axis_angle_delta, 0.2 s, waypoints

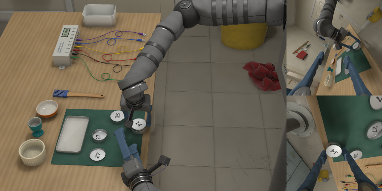R 573 -99 36, -1 -27 -96, 100 -3 0, 55. L 593 116 176, 32 -95 -7, -40 -6 -91, 74. Camera 455 1013 1238, 6 -72 -69, -100 -4 -4

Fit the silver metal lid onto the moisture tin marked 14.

right position: 0.0 0.0 -0.6; rotation: 0.68 -0.71 -0.19 0.1; gripper: 4.6
left position: 0.0 0.0 0.0
